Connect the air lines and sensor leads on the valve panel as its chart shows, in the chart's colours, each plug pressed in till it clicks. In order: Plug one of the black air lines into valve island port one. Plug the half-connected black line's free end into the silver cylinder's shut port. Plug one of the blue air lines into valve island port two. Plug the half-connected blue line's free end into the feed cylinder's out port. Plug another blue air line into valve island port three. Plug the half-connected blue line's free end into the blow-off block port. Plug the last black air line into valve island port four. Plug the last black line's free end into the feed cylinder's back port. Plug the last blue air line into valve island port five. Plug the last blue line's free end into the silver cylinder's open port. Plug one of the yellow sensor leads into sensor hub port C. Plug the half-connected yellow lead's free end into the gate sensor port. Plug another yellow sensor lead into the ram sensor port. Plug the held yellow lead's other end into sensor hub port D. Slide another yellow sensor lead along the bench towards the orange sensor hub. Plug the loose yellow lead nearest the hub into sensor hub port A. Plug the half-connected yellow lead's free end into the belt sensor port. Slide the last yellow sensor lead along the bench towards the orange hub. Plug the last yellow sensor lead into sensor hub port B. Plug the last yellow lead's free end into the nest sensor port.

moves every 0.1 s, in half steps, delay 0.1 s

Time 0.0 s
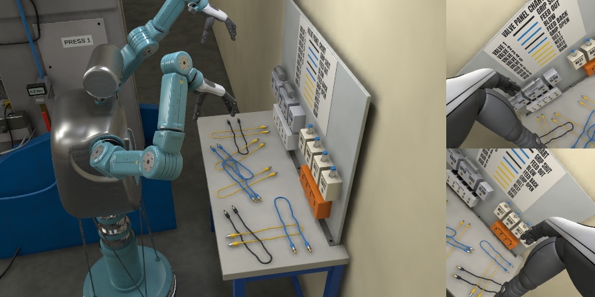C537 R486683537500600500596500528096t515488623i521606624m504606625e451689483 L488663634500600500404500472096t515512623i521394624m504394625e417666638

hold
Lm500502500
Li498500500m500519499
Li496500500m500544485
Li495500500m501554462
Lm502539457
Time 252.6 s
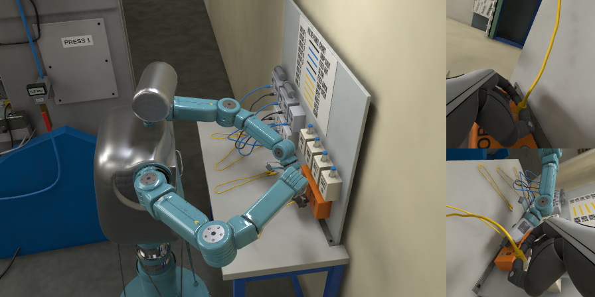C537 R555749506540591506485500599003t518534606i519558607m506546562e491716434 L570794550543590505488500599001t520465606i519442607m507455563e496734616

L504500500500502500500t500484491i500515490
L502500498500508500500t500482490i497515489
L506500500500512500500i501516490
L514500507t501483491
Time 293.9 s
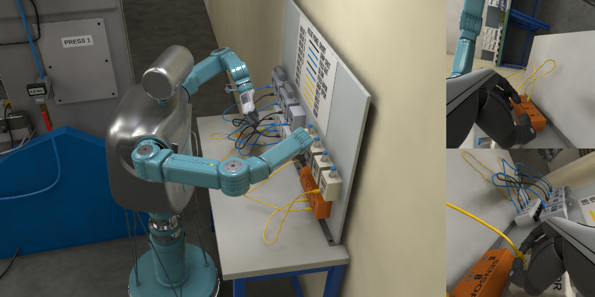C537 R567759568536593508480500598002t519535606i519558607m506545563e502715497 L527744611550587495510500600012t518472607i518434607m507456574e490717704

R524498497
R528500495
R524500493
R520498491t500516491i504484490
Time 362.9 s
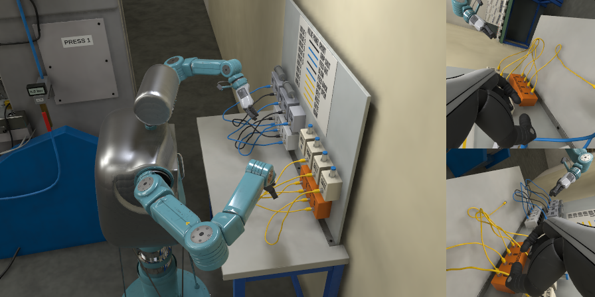C537 R535745514546588507485500599012t517528606i518566607m506543574e485708425 L525744624549587507485500599012t517472606i517434608m506456574e440716679

hold
hold
hold
hold
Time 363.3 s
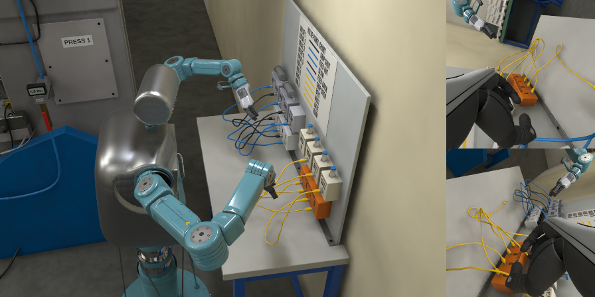C537 R535745514546588507485500599012t517528606i518566607m506543574e485708425 L525744624549587507485500599012t517472606i517434608m506456574e440716679

hold
hold
hold
hold
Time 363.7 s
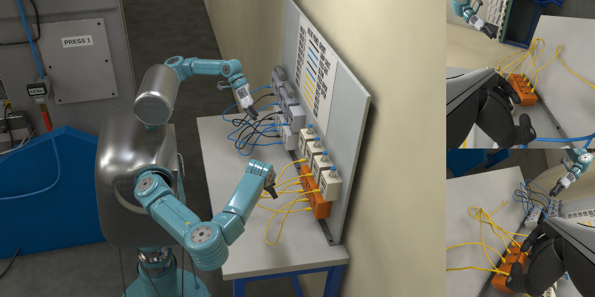C537 R535745514546588507485500599012t517528606i518566607m506543574e485708425 L525744624549587507485500599012t517472606i517434608m506456574e440716679

hold
hold
hold
hold
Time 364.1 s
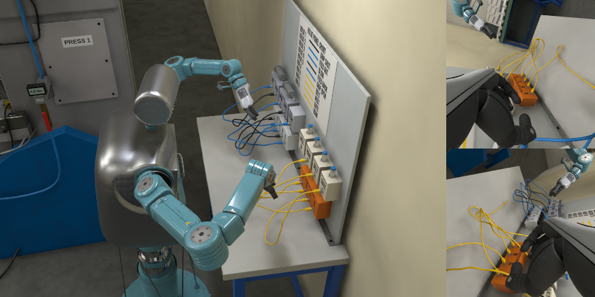C537 R535745514546588507485500599012t517528606i518566607m506543574e485708425 L525744624549587507485500599012t517472606i517434608m506456574e440716679

hold
hold
hold
hold
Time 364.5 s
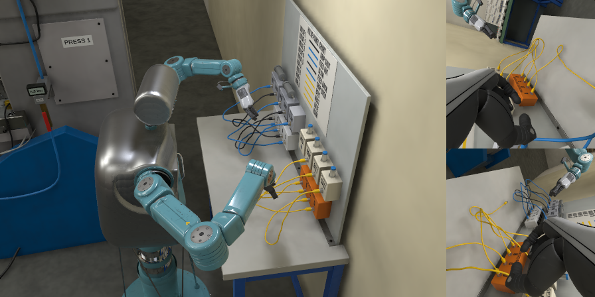C537 R535745514546588507485500599012t517528606i518566607m506543574e485708425 L525744624549587507485500599012t517472606i517434608m506456574e440716679

hold
hold
hold
hold
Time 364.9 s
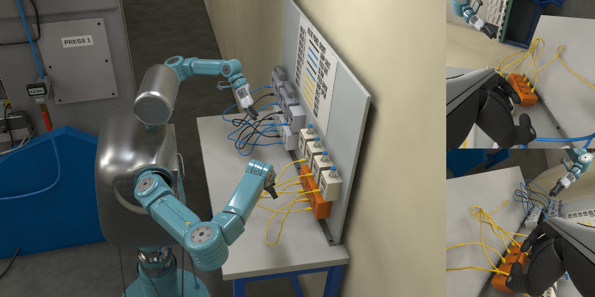C537 R535745514546588507485500599012t517528606i518566607m506543574e485708425 L525744624549587507485500599012t517472606i517434608m506456574e440716679

hold
hold
hold
hold
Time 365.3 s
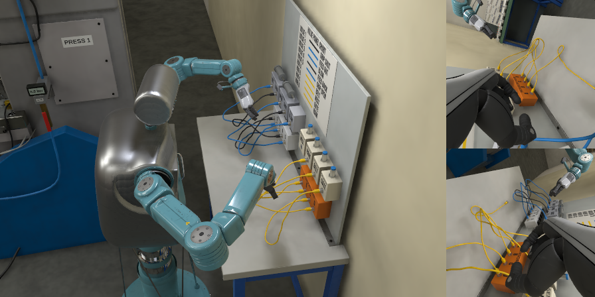C537 R535745514546588507485500599012t517528606i518566607m506543574e485708425 L525744624549587507485500599012t517472606i517434608m506456574e440716679

hold
hold
hold
L498520498502480498500
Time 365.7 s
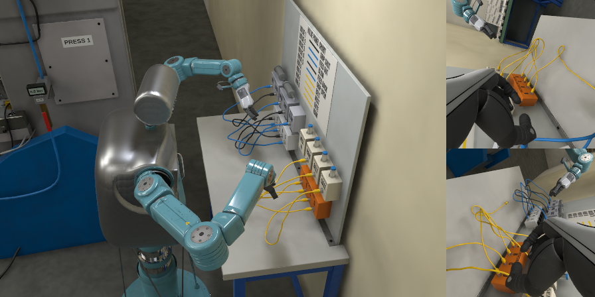C537 R535745514546588507485500599012t517528606i518566607m506543574e485708425 L525744624549587507485500599012t517472606i517434608m506456574e440716679

L496540494502458496500
L494552492502444496500
L494556490502438496500
L494560488502436496500
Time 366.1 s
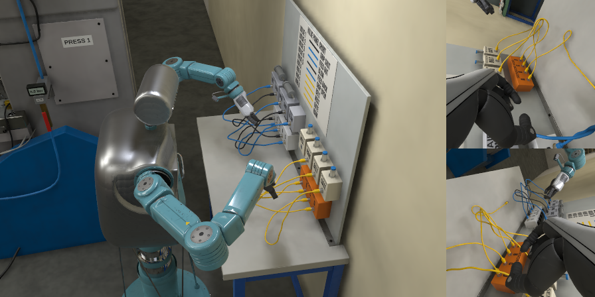C537 R535745514546588507485500599012t517528606i518566607m506543574e485708425 L524752624546586524456499590012t517472606i517434608m506456574e438718679

L496562488504434494500
L496562490504434494500
L496564488504434496500
L496568488504434496500
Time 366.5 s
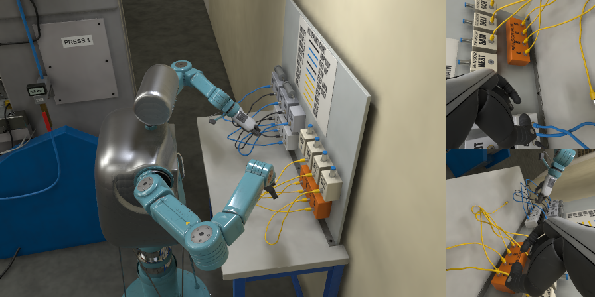C537 R535745514546588507485500599012t517528606i518566607m506543574e485708425 L522765623532584544420498560012t517473606i517434608m506456574e446721677

L496570488504432496500e602536448
L496572488506432496500e600542440
L494574488506434498500e593550429
L494582490506436500500e577560429
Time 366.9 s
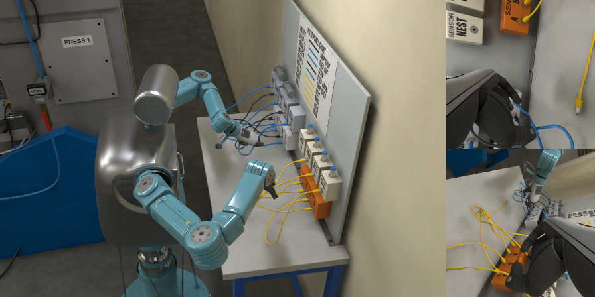C537 R535745514546588507485500599012t517528606i518566607m506543574e485708425 L520780620510582557402500517012t517473606i517434608m506456574e466728668

L496586492506440500500e559566432
L496588494504460500500e532560449
L498582496e509546470
L498552500502496498500
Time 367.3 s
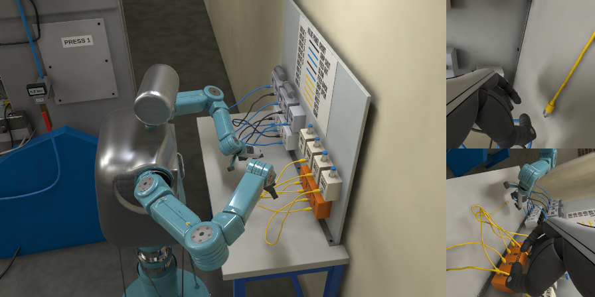C537 R535745514546588507485500599012t517528606i518566607m506543574e485708425 L519798619489580559402499482012t517473606i517434608m506456574e478741655

L498520500500500498500
L500502500
hold
hold
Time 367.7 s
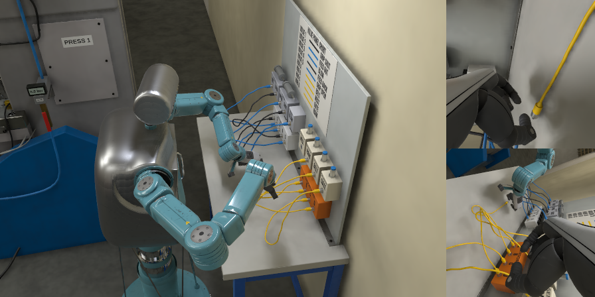C537 R535745514546588507485500599012t517528606i518566607m506543574e485708425 L519802619489580559402500482012t517473606i517434608m506456574e477744653

hold
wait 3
L496520502502500500500
L496540504504502502500
L496546504
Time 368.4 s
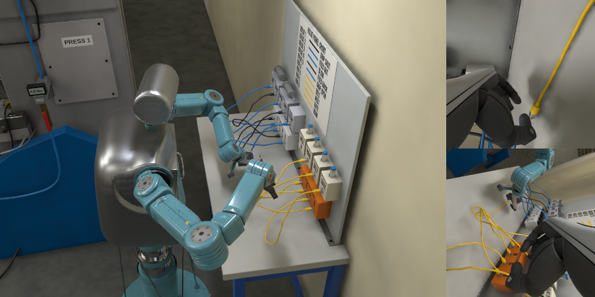C537 R535745514546588507485500599012t517528606i518566607m506543574e485708425 L518805619489579560402500482012t517473606i517434608m506456574e477745653

L498536502
L500520500
hold
hold
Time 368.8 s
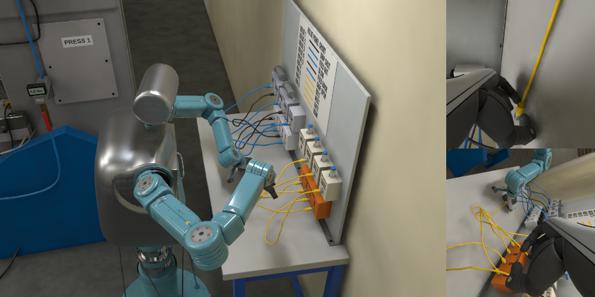C537 R535745514546588507485500599012t517528606i518566607m506543574e485708425 L518810620489579561401500483012t517472606i517434608m506456574e477748652

Lt500497500i500503500
Lt501495500i501505500
L498502500
Lt500497500i500505500
Li500505500
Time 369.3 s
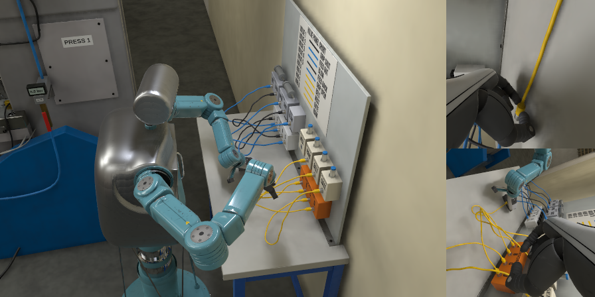C537 R535745514546588507485500599012t517528606i518566607m506543574e485708425 L518810619489579561401500483006t518469606i518438608m506456574e477748652

Lt500498500i501505500
Lt501500500i500501500
Lt501495497i501505497m500500499
Lt501489493i502511493m500500497
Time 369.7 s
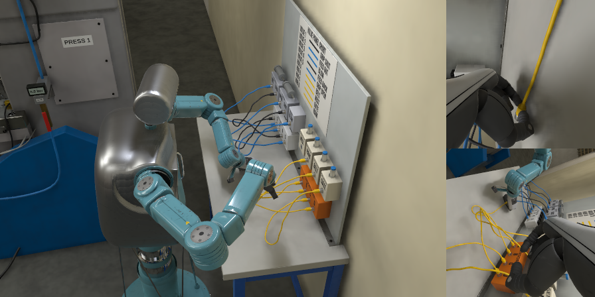C537 R535745514546588507485500599012t517528606i518566607m506543574e485708425 L518810619489579561401500483003t518467607i518441608m506456574e477748652

Lt502484491i504516490
L500498500m500500497
L500478496t502483491i504517490m500500497
L502456492t501484492i503516491m500500497e510478502
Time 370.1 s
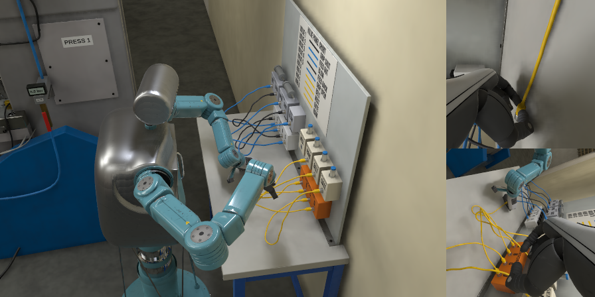C537 R535745514546588507485500599012t517528606i518566607m506543574e485708425 L518810619489579561401500483002t518466606i518442607m506456571e477748652

L502442492t500488494i502512494m500500497e512470502
L502444492t500492496i502508496m500500497
L500464494m500500497
L500486498m500500497
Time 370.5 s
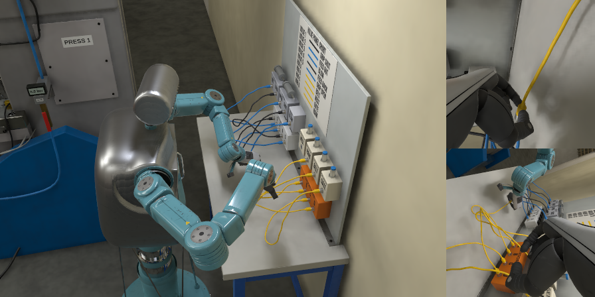C537 R535745514546588507485500599012t517528606i518566607m506543574e485708425 L518800618489579560401500483002t518466606i518442608m507456567e478743652

Li501508495m500500497
hold
hold
L497520520
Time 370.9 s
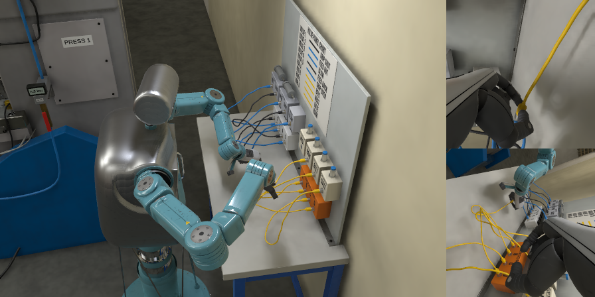C537 R535745514546588507485500599012t517528606i518566607m506543574e485708425 L518799618489579561401500483002t518466606i519442608m507456563e479743652

L493540538
L493554540
L495552528t501495497i501506496m500499500
L497534514t500498499i500502499
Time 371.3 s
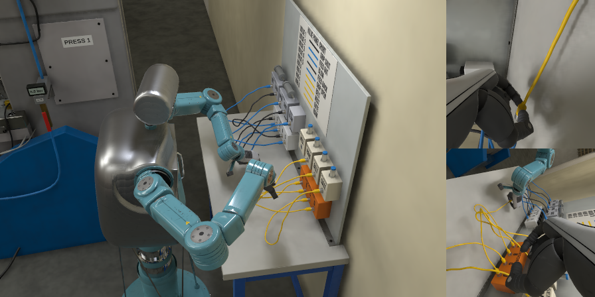C537 R535745514546588507485500599012t517528606i518566607m506543574e485708425 L517805623489579561401499483002t518466606i519442608m507456563e475745656

Lt500501500i500499500m500501500
Lt500502500i500499500m500501500
Lt500503501i500498500
Lt500503500i500498500
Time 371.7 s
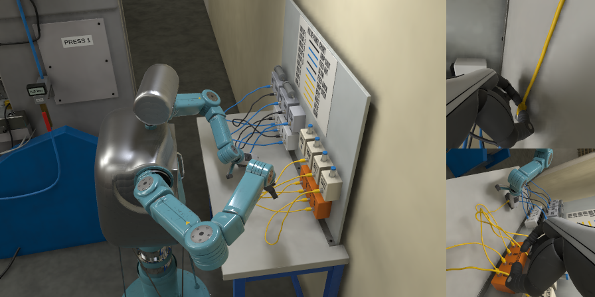C537 R535745514546588507485500599012t517528606i518566607m506543574e485708425 L517810625489579561401500483004t518467606i519441608m507456563e473747656

Lt499505501i499493500m500500502
Lt500503500m500500506
Lm500500508
Li499499499
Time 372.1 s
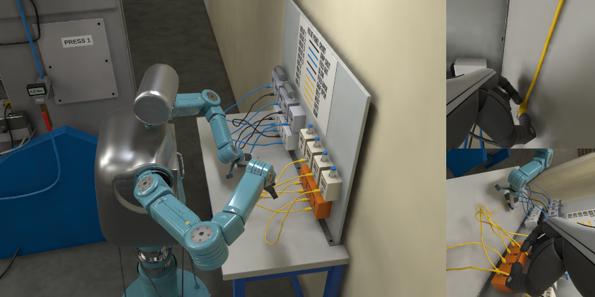C537 R535745514546588507485500599012t517528606i518566607m506543574e485708425 L517810625489579561401500483012t517472607i518435608m507457565e473747656

L500498500m500500505
L500486500
L500470500m500500502
L500462500e504478506
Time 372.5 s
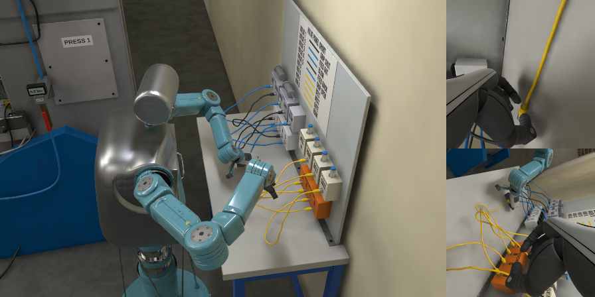C537 R535745514546588507485500599012t517528606i518566607m506543574e485708425 L517809625489579561401500483012t518472607i517434607m507457573e473746657

L500464500m500500501e504478506
L500478500t499500500e502486504
hold
hold
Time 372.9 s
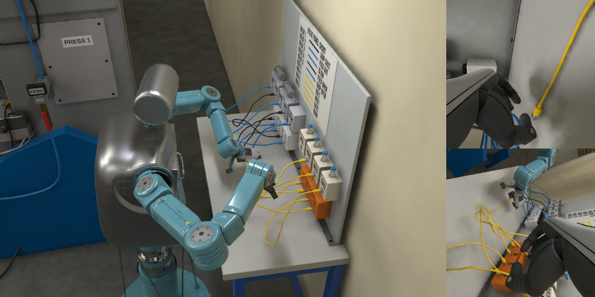C537 R535745514546588507485500599012t517528606i518566607m506543574e485708425 L517802625489579560401500483012t518472607i517434607m507457574e474742658

hold
hold
L496520506500502500500
L494540510
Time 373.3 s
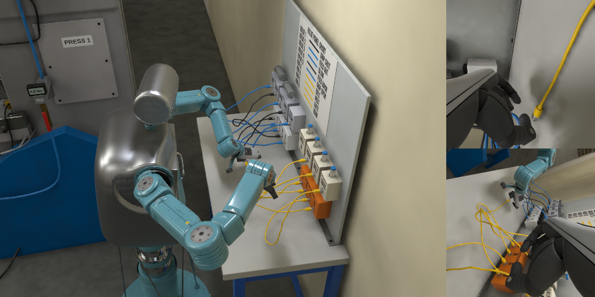C537 R535745514546588507485500599012t517528606i518566607m506543574e485708425 L517802625489579561401500483012t517472607i517434607m507457574e474742658

L494546508500502500500
L498538504
L498524500
hold
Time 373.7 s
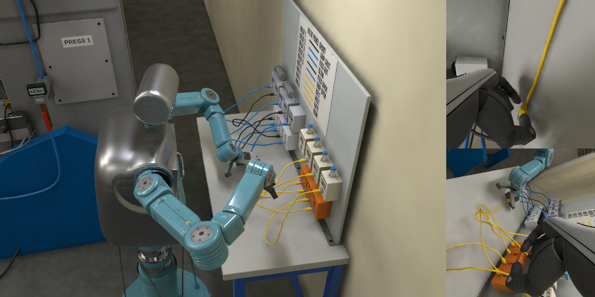C537 R535745514546588507485500599012t517528606i518566607m506543574e485708425 L516810626490579561401499484012t517472607i517434607m507457574e472746658

Lt501500500
Lt501497500i500502501
Lt501495500i500504501
Li501505500
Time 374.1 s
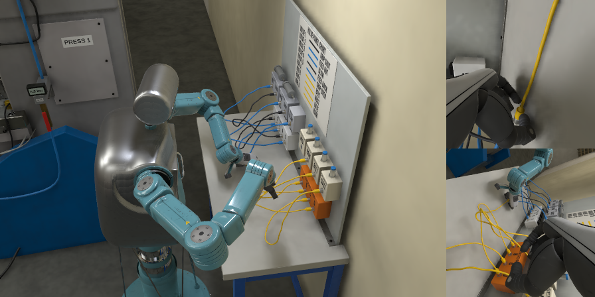C537 R535745514546588507485500599012t517528606i518566607m506543574e485708425 L516811626490579561401500484012t517472606i517434607m507457574e472746658

Li501505500
Li501505500
Lt500499500i500505500
Lt500498500i500505500
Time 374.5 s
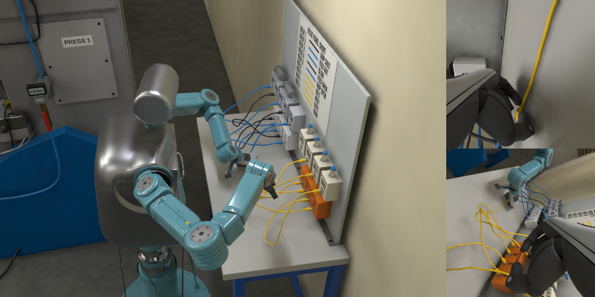C537 R535745514546588507485500599012t517528606i518566607m506543574e485708425 L516810626490579561401500484004t517467606i518439608m507457574e472746658

Lt500497500i500505500
Lt501499499i501502499
L498504502t502492495i502509495m500500498
Lt502485491i503514491m500500497
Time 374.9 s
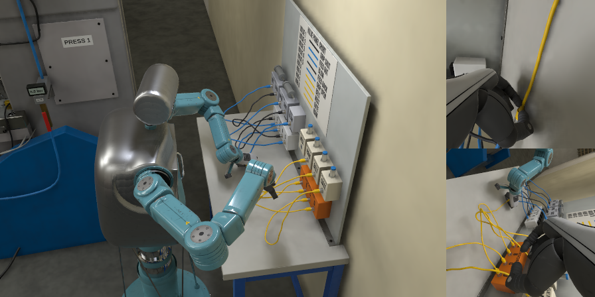C537 R535745514546588507485500599012t517528606i518566607m506543574e485708425 L516810626490579561401500484002t517467606i519442608m507457574e472746658

Lt502483490i503516490m500500497
L498500500t502482490i503517490m500500497
L498480498i503517489m500500497
L500456494500500500500m500500497e508478504
L502442490t501485491i502514491m500500497e510470504
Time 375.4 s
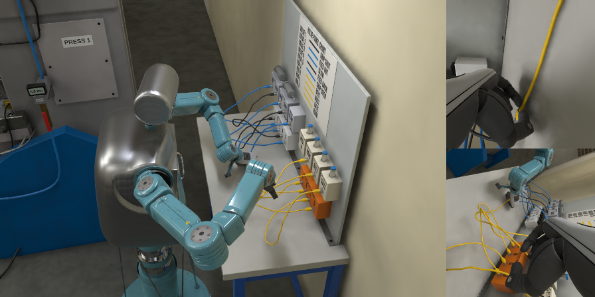C537 R535745514546588507485500599012t517528606i518566607m506543574e485708425 L516808626490579561401500484002t518466607i519443608m507457569e472746658

L502444490t501489494i501510494m500500497
L500464494t501491495i500508495m500500497
L500486498m500500497
hold
